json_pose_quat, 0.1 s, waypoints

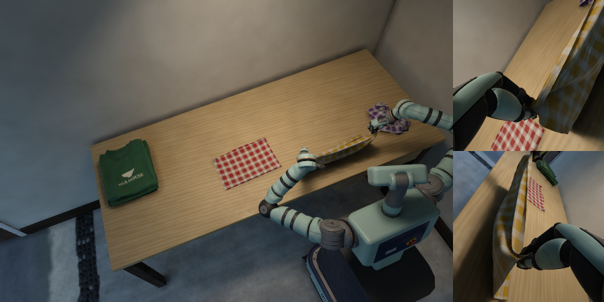R 490 -251 978, 3 -1 -100, 44 90 0, 0, tips 13 36 105, 19 41 105, 4 39 105. L 487 145 992, 4 -2 -100, -91 42 -5, 0, tips 7 -37 104, 18 -38 104, 2 -42 107. Base. Camera -117 658 2394, 50 -12 -86, -38 -92 -9
{"right": {"position": [0.490, -0.251, 0.978], "rotation": [0.015, 0.224, 0.974, -0.003], "gripper": 0.000, "thumb": [0.013, 0.036, 0.105], "index": [0.019, 0.041, 0.105], "middle": [0.004, 0.039, 0.105]}, "left": {"position": [0.487, 0.145, 0.992], "rotation": [0.013, -0.538, 0.843, -0.021], "gripper": 0.000, "thumb": [0.007, -0.037, 0.104], "index": [0.018, -0.038, 0.104], "middle": [0.002, -0.042, 0.107]}, "base": [0.000, 0.000, 0.000]}

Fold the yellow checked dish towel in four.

{"right": {"position": [0.535, -0.248, 1.028], "rotation": [0.016, 0.225, 0.974, -0.005], "thumb": [0.017, 0.070, 0.087], "index": [0.014, 0.019, 0.093], "middle": [0.005, 0.028, 0.099]}, "left": {"position": [0.532, 0.149, 1.042], "rotation": [0.014, -0.537, 0.843, -0.023], "thumb": [0.017, -0.068, 0.087], "index": [0.014, -0.019, 0.093], "middle": [0.004, -0.027, 0.098]}, "base": [-0.001, 0.000, 0.000]}
